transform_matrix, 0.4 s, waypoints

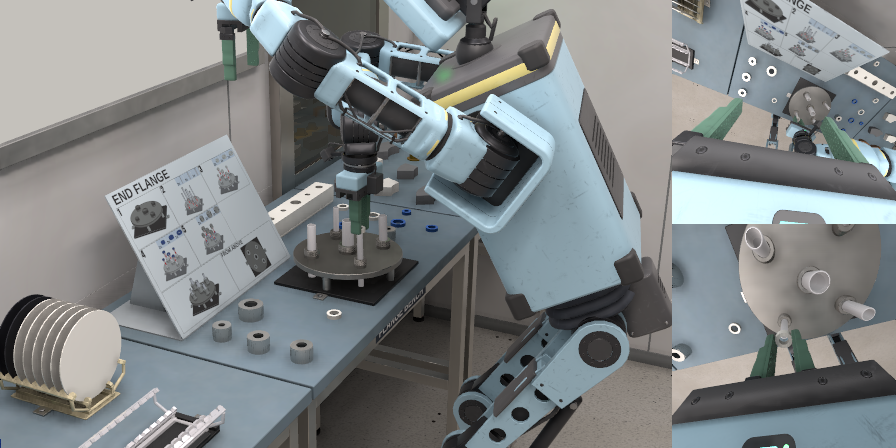R 326 27 142, -1 0 -100, -25 -97 0, 22. L 520 141 481, 0 0 -100, 0 -100 0, 110. Base. Camera -121 1867 908, 24 -90 -37, -97 -26 -1
right matrix: 0.969 -0.247 -0.007 0.326 -0.247 -0.969 0.005 0.027 -0.008 -0.003 -1.000 0.142; gripper: 0.022
left matrix: 1.000 -0.001 0.003 0.520 -0.001 -1.000 0.000 0.141 0.003 0.000 -1.000 0.481; gripper: 0.110
base: 0.000 0.000 0.000

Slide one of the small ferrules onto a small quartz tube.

right matrix: 0.969 -0.247 -0.007 0.326 -0.247 -0.969 0.006 0.027 -0.009 -0.004 -1.000 0.133; gripper: 0.016
left matrix: 1.000 0.000 0.003 0.520 0.000 -1.000 -0.001 0.141 0.003 0.001 -1.000 0.481
